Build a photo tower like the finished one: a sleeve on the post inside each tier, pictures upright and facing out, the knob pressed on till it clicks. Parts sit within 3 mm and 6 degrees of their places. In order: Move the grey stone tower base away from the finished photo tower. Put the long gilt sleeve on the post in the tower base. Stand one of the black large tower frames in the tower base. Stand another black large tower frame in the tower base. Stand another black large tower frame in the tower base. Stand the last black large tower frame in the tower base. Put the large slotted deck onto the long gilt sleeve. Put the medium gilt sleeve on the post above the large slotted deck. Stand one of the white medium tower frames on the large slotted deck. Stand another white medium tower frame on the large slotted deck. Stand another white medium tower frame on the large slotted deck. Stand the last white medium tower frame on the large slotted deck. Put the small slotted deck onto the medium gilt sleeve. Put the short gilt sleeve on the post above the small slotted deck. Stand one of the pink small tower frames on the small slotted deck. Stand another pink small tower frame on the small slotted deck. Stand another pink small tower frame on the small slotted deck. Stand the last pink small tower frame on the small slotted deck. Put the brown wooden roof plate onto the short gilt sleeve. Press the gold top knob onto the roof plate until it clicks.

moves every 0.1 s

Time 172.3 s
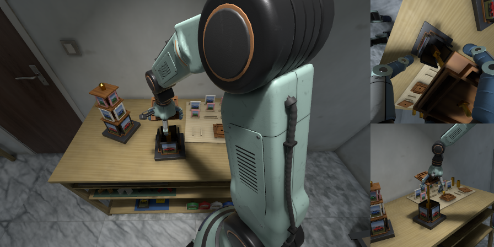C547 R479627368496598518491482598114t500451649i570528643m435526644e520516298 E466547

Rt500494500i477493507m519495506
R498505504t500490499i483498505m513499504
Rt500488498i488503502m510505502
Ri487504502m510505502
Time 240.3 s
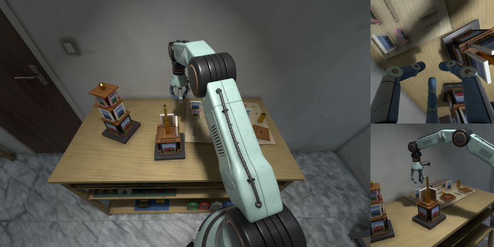C547 R494634419502600494416498446032t500476647i521512647m479512646e517553341 E466547

R511508516506538498500
R511509515507538499500
R510510514506536500500
R510510514506536501500
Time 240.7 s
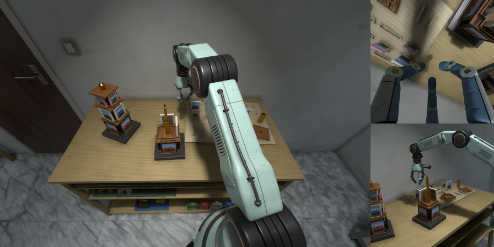C547 R499638426502600502400502499032t500476647i521512647m479512646e519555343 E466547

R511510514506536501500
R511510514507537502500
R511511514507536504500
R511511514506536505500
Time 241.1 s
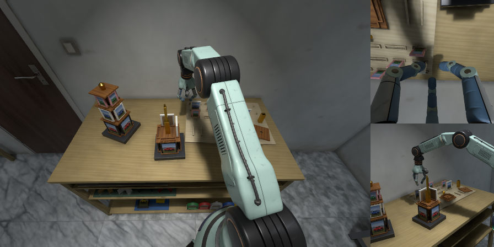C547 R504643433502599511415496552032t500476647i521512647m479512646e521556344 E466547

R512512515506536505500
R514512518506537505500
R515513521506537506500
R516514526506536508500
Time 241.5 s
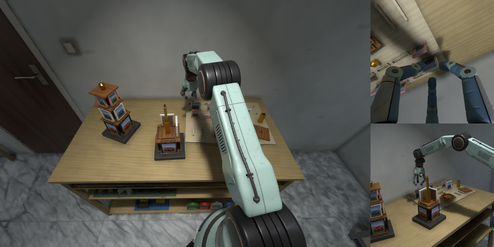C547 R509648441502598519455484588032t500476647i521512647m479512646e524560347 E466547

R518515529506534508500
R519519533506530507500
R518523534505524506500
R513525524503516504500
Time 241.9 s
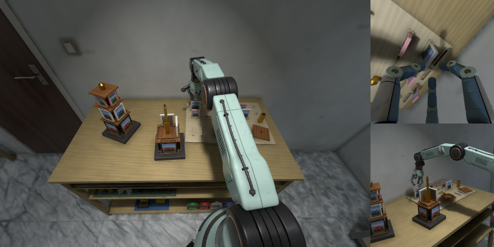C547 R517657455501597525496475597032t500476647i521512647m479512646e528577354 E466547

R507523512502508503500
R502514505502503501500
R500506502501501500500
hold
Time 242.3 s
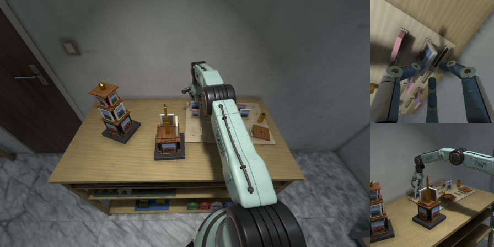C547 R518662457501597526502474597032t500476647i521512647m479512646e529585356 E466547

hold
hold
hold
R501507500500501500500t500505500i496498500m504498500
R501514501500502500500
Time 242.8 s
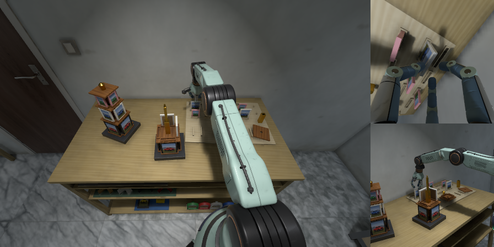C547 R518663457501596526502474596031t500477647i520512647m479512646e529585356 E466547

R501517501t500505500i496498500m504498500
R500515501t500505500i496497500m504498500
R500509501t500505500i496497500m504498500
Rt500505500i496497500m504498500
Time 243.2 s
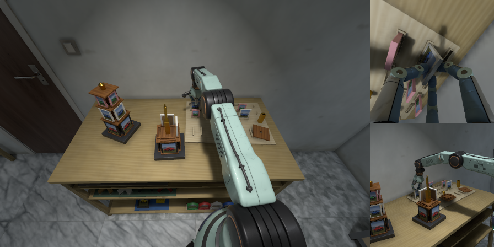C547 R519669458501597526503474596019t500483647i516509647m484509647e529590357 E466547

Rt500505500i495498500m504498500
Rt500500499i495497500m504497500
Rt500499499i494497499m505497499
Ri494496499m505496499
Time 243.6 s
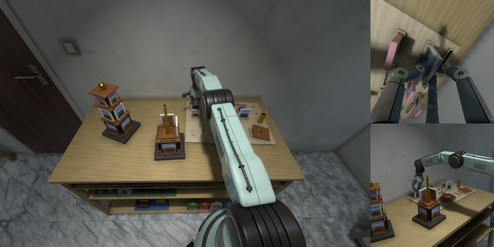C547 R519669458501597526503474596014t500484647i511507647m488508647e529590357 E466547

Ri494496499m505496500
Rm504497500
R500495500t500501500i495496500m505497500
R500489500i497498499m504497499
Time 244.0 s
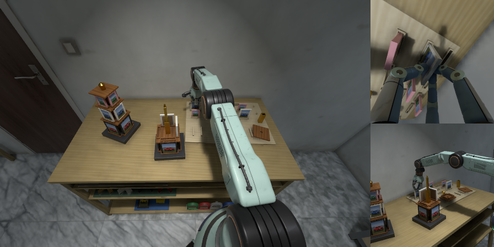C547 R519669458501597526503474596008t500482647i507505648m492505648e529590357 E466547

R500483500t500507497i492494495m508495495
R501480499t500513494i485491489m514491490
R501485499t500517491i481489485m519489485
R500492500m518490487
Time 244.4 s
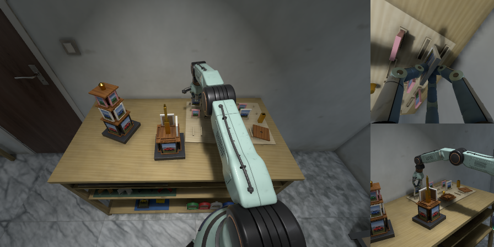C547 R519662457501596526503474596004t500483647i505503646m494503646e529585356 E466547

Rt500517492m518490487
Rt500516492
hold
Ri482489487
R500498500
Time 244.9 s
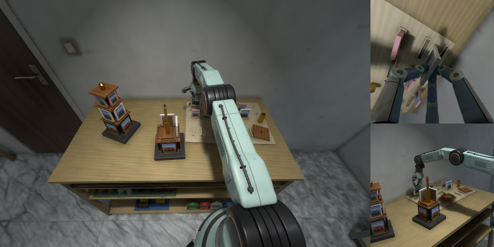C547 R519661457501597526503474596003t500483646i505503646m494503646e529585356 E466547

R499490499
R497481497500501500500
R488473488499504501500
R476468477499507501500
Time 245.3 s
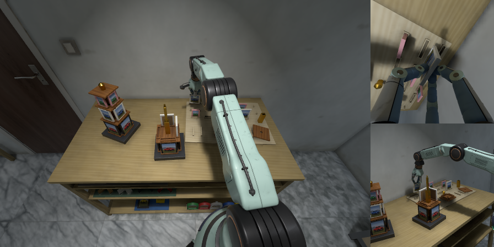C547 R515652454501597526508474596003t500483646i505503646m494503646e528578354 E466547

R463468466498511502500
R455474459497516503500
R451478457496523503500
R449479457495529504500
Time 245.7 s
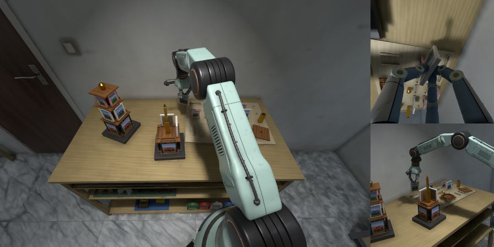C547 R496641436504598521536479591003t500483646i505503646m494503646e518557344 E466547

R450480459494533504500
R452482461494536504500
R455483462495537503500
R456483460496536502500
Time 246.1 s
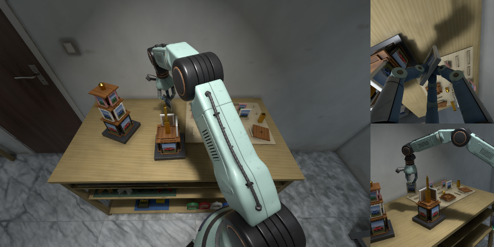C547 R475633418509599511578486561003t500483646i505503646m494503646e508551336 E466547

R458483455496534501500
R461484448496532500500
R474487442498527499500
R487492438498521499500
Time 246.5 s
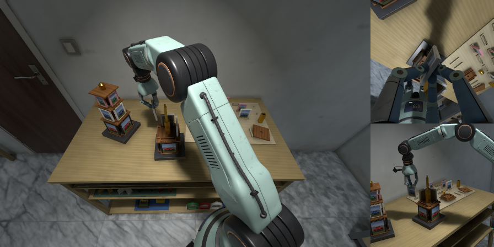C547 R461626394513599504597487522003t500483646i505503646m494503646e502542325 E466547

R503500443498514500500
R514508454499510500500
R514515471499506500500
R509518486
